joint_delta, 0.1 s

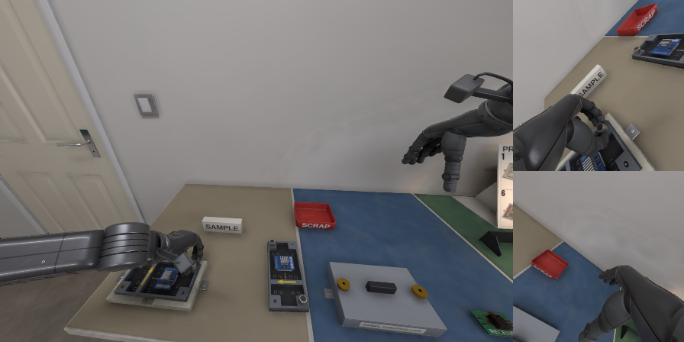R joints 115 57 -66 93 -101 97 -147, 534 -326 310, 0 0 -100, 100 0 0, 96, tips 15 -12 123, 21 106 124, 4 106 125, -13 107 122, -28 104 102. L joints 121 66 -121 131 56 -56 65, 447 223 44, 0 0 -100, -98 22 0, 21, tips 15 -29 124, 23 -64 125, 7 -64 125, -10 -40 66, -21 -39 60. Torso joints 189. Base. Camera 166 9 499, 87 9 -48, 10 -100 -1

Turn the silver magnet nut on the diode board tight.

L395425620514454257802499t501500500i500500500m500501500r500499500l500500500 B500500500
